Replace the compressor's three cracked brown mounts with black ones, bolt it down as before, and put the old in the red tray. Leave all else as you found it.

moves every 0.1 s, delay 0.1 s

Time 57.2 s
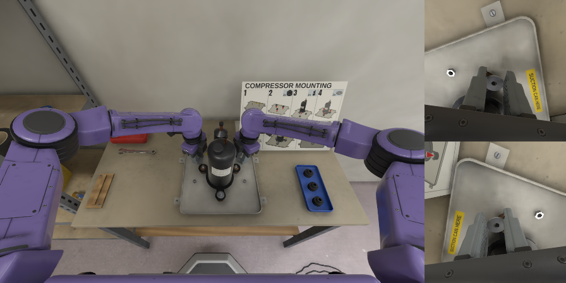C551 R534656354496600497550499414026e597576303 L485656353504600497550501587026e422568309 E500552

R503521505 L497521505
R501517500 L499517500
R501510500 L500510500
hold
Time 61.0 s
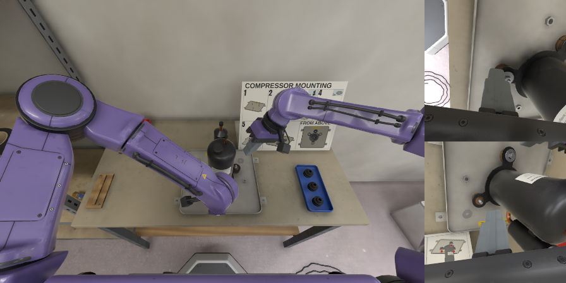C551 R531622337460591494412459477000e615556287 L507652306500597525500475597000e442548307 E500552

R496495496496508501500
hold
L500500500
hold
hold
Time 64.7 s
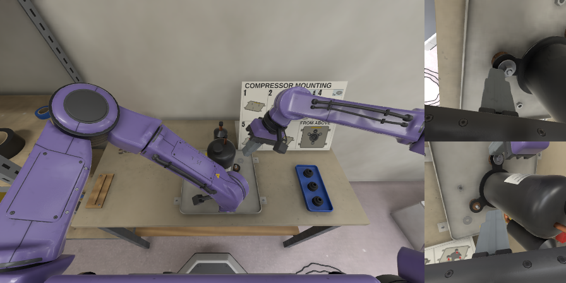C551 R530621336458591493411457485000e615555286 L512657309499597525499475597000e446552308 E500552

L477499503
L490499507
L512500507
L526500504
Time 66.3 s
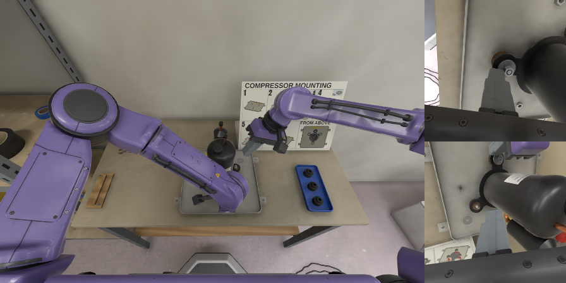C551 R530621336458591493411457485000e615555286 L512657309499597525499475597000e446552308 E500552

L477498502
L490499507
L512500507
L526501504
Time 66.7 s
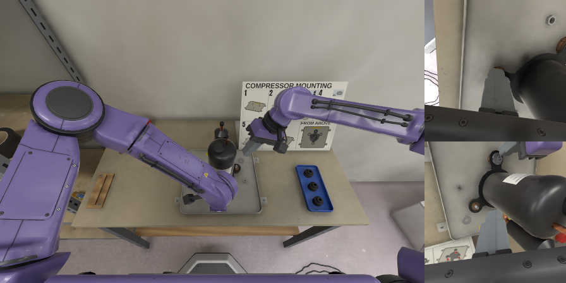C551 R530621336458591493411458485000e616555287 L507656311500597525499475597000e443552309 E500552

L526501501
R502501502 L515501497e511504500
L504501496
hold
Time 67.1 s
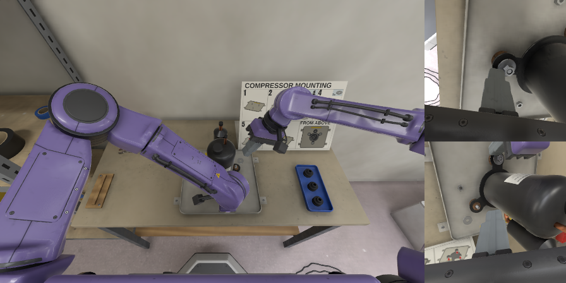C551 R530621336458591493411457485000e615555286 L513656309499597525499475597000e447553308 E500552

hold
hold
hold
hold
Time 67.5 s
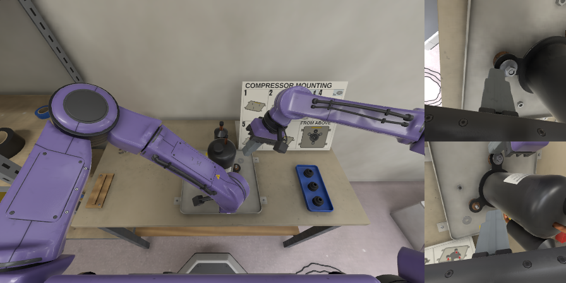C551 R530621336458591493411458485000e616555287 L513656309500597526499474597000e447553308 E500552

hold
L487499499
L476499500
L477499504
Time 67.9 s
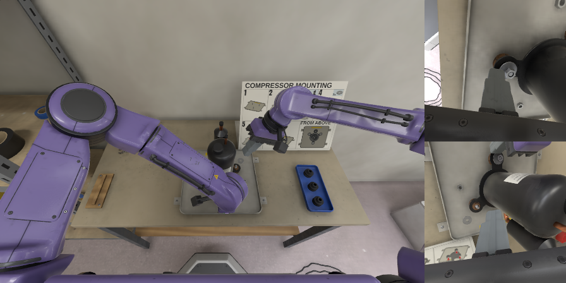C551 R530621336458591493411458485000e615555287 L509656309500597526499474597000e444551308 E500552

L490500508
L511500507e507504501
L525500505e520507501
L525500501e519506501
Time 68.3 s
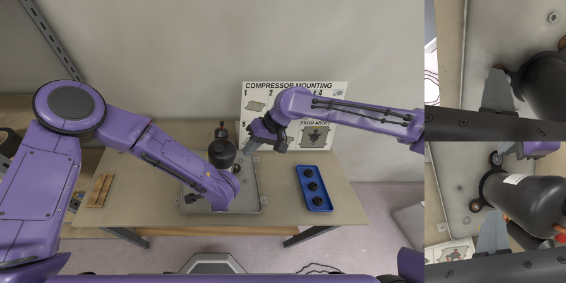C551 R530621336458591493411458485000e616555287 L511656311500597525499475597000e445552309 E500552

L512501497
L491501496
L476500497
L477498503
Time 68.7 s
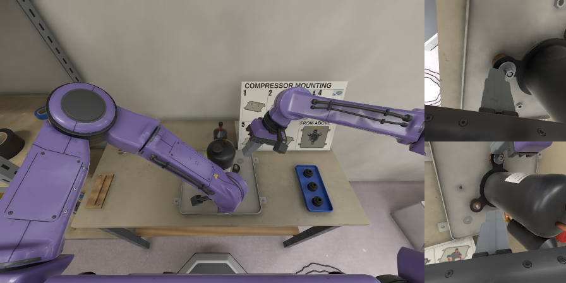C551 R530622336458591493411458485000e615555286 L509657309500597525499475597000e444551308 E500552

L490499507
L512500507e506505501
L526501504e519508501
L526501501e519508501
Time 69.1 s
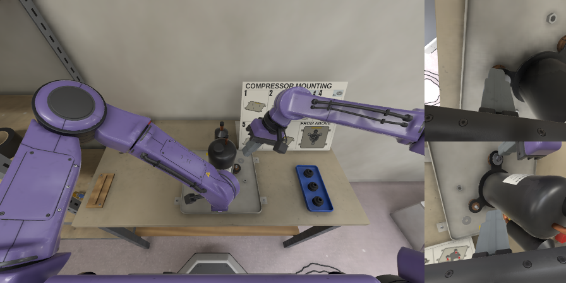C551 R530621336458591493411458485000e616555287 L510656311500597525499475597000e445552309 E500552

L512501497e510502500
L491501496
L476500498
L477499503
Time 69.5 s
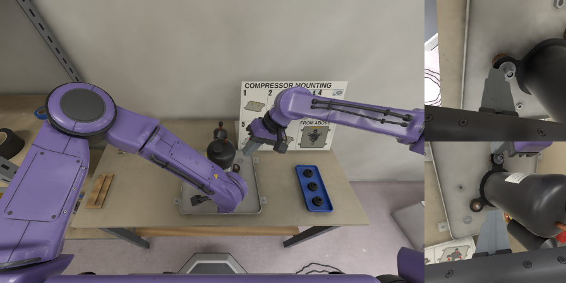C551 R530621336458591493411458485000e615555286 L509656309500597525499475597000e444551308 E500552

L490499507
L512500507
L526500504e519507501
L525500500
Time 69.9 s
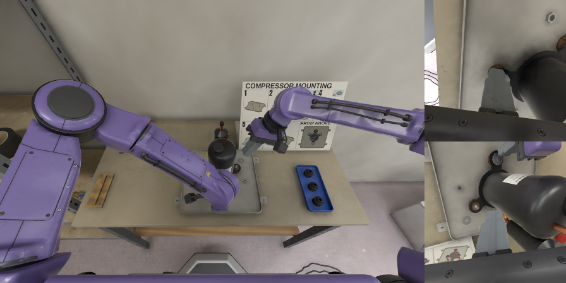C551 R530621336458591493411458485000e616555287 L510656311500597525499475597000e446552309 E500552

L513500497
L491501496
L476500497
L477499503
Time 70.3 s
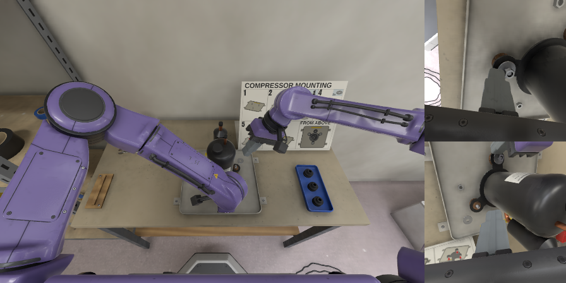C551 R530621336458591493411458485000e615555286 L509656309500597525499475597000e444551308 E500552

L490499507
L512500507e505507502
L525501504
L526501501
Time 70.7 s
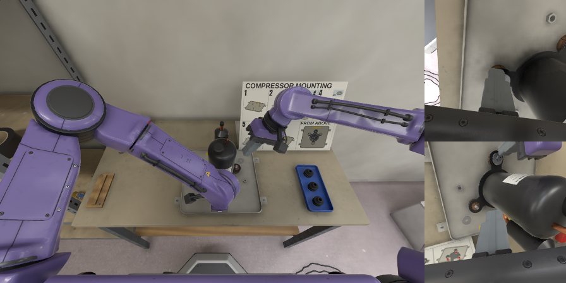C551 R530621336458591493411458485000e616555287 L510656311500597525499475597000e445552309 E500552

L515500497501497499500
L504496495500482495500
L497492493499465490500e497489497
L493489496498454487500e492488497
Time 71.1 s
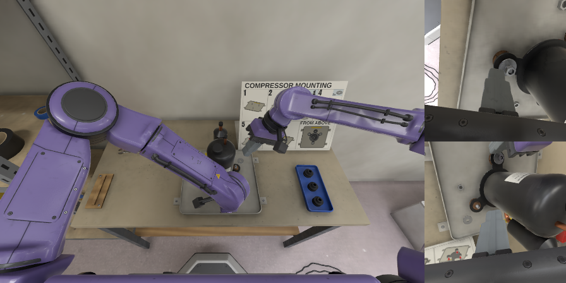C551 R530621336458591493411458485000e615555286 L513655309500597525478475594000e447550307 E500552

L493490499498450486500e490489497
L495493503497450486500e491489497
L495496506496450486540e490493498
L495498508496451486540e488495499
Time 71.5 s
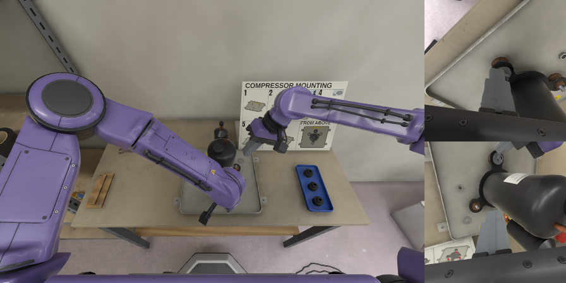C551 R530621336458591493411458485000e616555286 L511652310502597522423487562000e444546306 E500552

L495500509496456487540e488498500
L496501507497471491516
hold
L500500500499497499500
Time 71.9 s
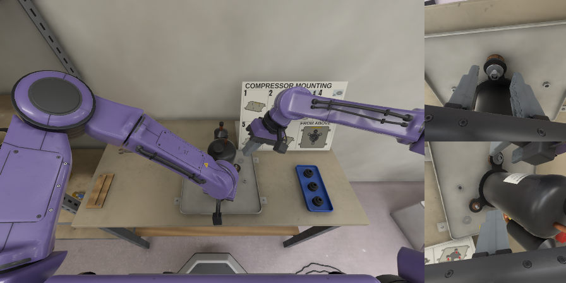C551 R530621336458591493411458485000e616555287 L509652312506598520403500526047e441546307 E500552

hold
hold
hold
hold
L500505500501500500479
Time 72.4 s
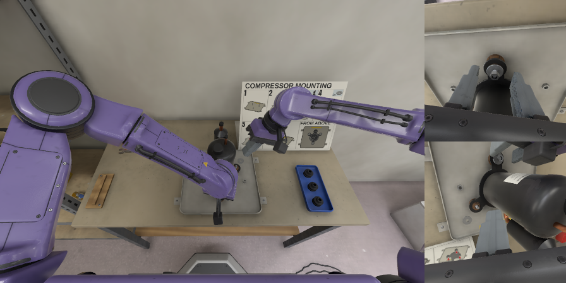C551 R530621336458591493411458485000e616555287 L509652312505598520403500525047e441546307 E500552

L500510500
L500513499
L499510500
L500506500
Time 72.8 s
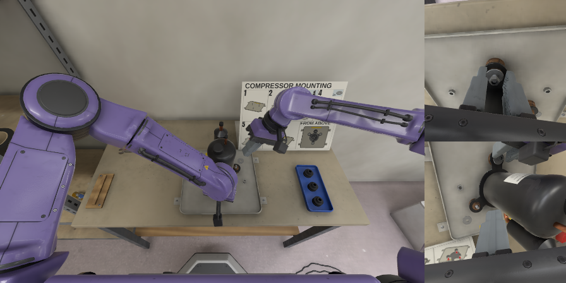C551 R530621336458591493411458485000e616555287 L509656312505598520403500525026e442548307 E500552

L500502500500500500483
hold
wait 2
L500500500500497500500
L501499500500480500500e511497498
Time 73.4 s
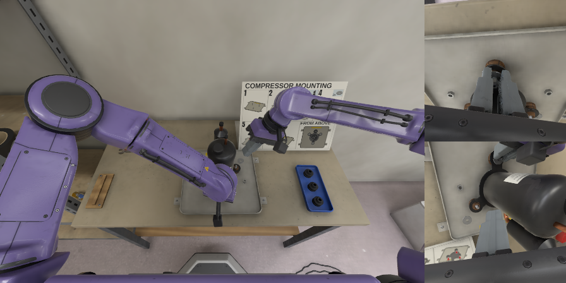C551 R530621336458591493411458485000e616555286 L509656312505598520403500525013e443548307 E500552

L503498500500461500500
L504498501500448500500e530491493
L504498501500448500500e529492493
L503497501501464499500e518495495
